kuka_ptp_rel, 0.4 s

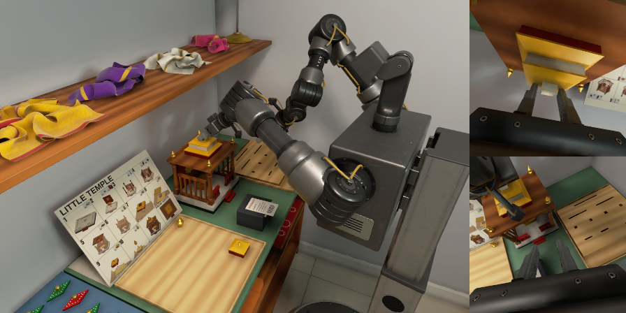R joints 136 2 -118 134 -66 -13 -140, 487 -95 309, 64 -4 -77, -6 -100 0, 34. L joints 112 -12 -118 66 -68 -16 0, 719 -3 288, 73 14 -67, -19 98 0, 37. Torso joints 723. Base. Camera -88 866 884, 51 -69 -51, -80 -60 0

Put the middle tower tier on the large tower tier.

R: PTP_REL {A1 0.03, A2 -0.04, A3 0.01, A4 0.07, A5 -0.01, A6 -0.02, A7 0.11}
L: PTP_REL {A1 0.66, A2 0.14, A3 0.58, A4 1.27, A5 -0.85, A6 -0.06, A7 0.92}
L: GRIP(48.2)
